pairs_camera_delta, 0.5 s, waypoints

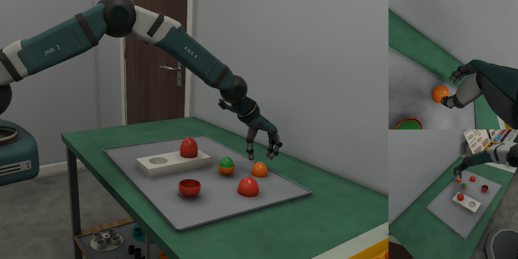R 203 76 1081, -3 96 28, 94 -6 32, 47, tips 15 16 125, 24 78 126, 7 78 125. Base. Camera 440, 3 -96 -28

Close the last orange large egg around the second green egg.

position x=-2 y=+41 z=+12 grip=+8 thumb thumb_x=+0 thumb_y=-4 thumb_z=+0 index index_x=+0 index_y=+4 index_z=+0 middle middle_x=+0 middle_y=+4 middle_z=+0
